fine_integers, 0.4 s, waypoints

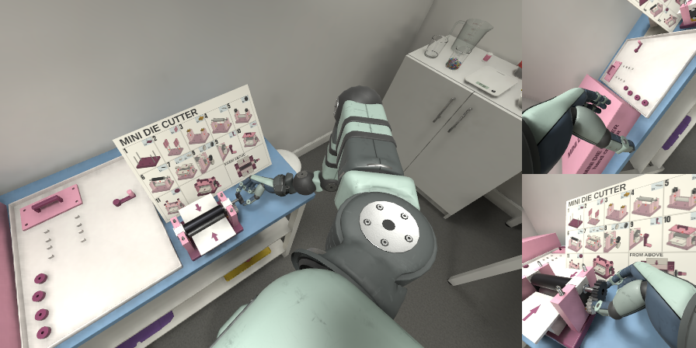R 397 -260 79, 17 84 -51, 98 -20 0, 17, tips 13 19 104, 13 59 105, 6 37 53, -9 36 47. L 391 409 247, 3 -2 -100, -94 35 -4, 73, tips 13 3 105, 17 -82 106, 4 -82 105, -11 -82 102. Base. Head -45 56. Camera 104 -50 741, 39 -39 -83, -71 -71 0
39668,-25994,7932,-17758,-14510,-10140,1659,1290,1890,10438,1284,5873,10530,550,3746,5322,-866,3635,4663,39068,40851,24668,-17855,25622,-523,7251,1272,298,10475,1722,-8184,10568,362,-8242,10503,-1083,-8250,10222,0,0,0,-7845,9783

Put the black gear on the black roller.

39810,-24992,7931,-17750,-14512,-10137,114,1356,3096,10156,1378,4730,10255,550,3698,5381,-864,3638,4656,39069,40851,24667,-17850,25615,-520,7286,1313,320,10456,1713,-8115,10565,367,-8223,10503,-1079,-8269,10219,-1,-4,-2,-7840,9783
